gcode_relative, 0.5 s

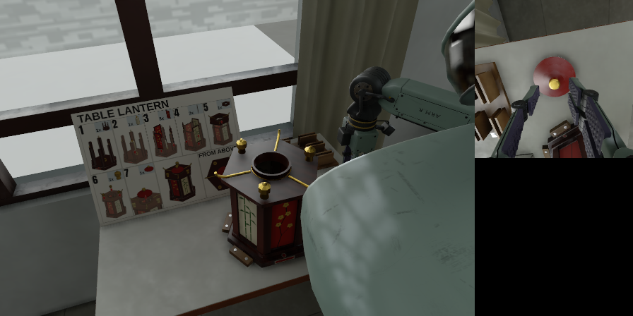R 602 -179 91, 0 0 -100, -99 15 0, 45. Base. Camera 62 263 653, 76 -19 -62, -28 -96 -4

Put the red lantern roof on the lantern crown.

G91 G1 X-1.0 Y-0.1 Z-36.2 A0.0 B0.0 C0.0 S33.1
